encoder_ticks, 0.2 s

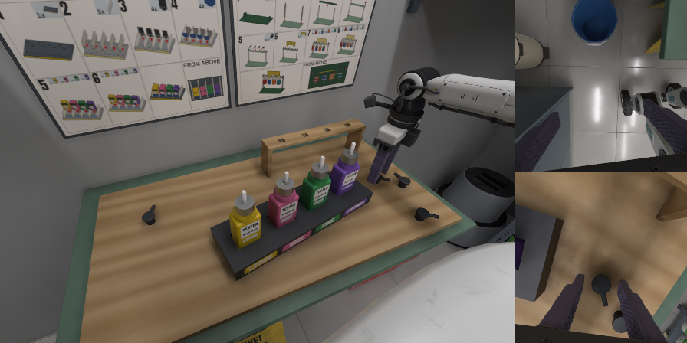R joints 111 85 -122 80 -87 80 -16, 385 -603 49, 0 -1 -100, 16 -99 0, 52. L joints 126 102 -122 143 -92 97 -137, 250 360 98, 0 0 -100, 0 -100 0, 128. Torso joints 391. Base. Head -32 42. Camera 141 -44 507, 63 -40 -67, -53 -85 0
3313,3016,659,2953,1063,2955,1869,52,3480,3206,658,3674,1005,3156,489,128,391,0,0,2048,1684,2524

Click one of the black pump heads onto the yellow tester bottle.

3295,3013,653,2950,1069,2930,1867,52,3480,3206,658,3674,1005,3156,489,128,391,0,0,2048,1684,2523
